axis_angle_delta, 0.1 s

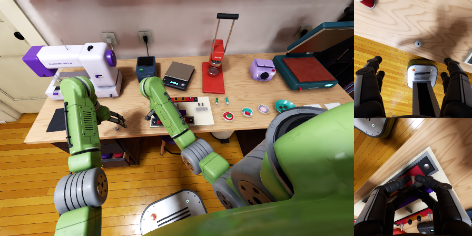R 533 -119 39, 8 -11 -99, 82 57 0, 9, tips 18 -12 146, 18 13 146, -18 8 144, -18 -7 144. L 535 147 94, 0 0 -100, 0 -100 0, 126, tips 18 74 147, 18 -74 147, -18 -74 147, -18 74 147. Camera 99 -26 696, 51 -21 -84, -37 -93 0

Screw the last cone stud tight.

right position: -0.1 -0.1 0.0; rotation: 0.00 0.01 -1.00 6.1; gripper: 0.0; thumb: 0.0 0.4 -0.2; index: 0.0 -0.5 -0.2; middle: 0.0 -0.1 0.0; ring: 0.0 0.1 -0.1
left position: 0.0 0.0 0.0
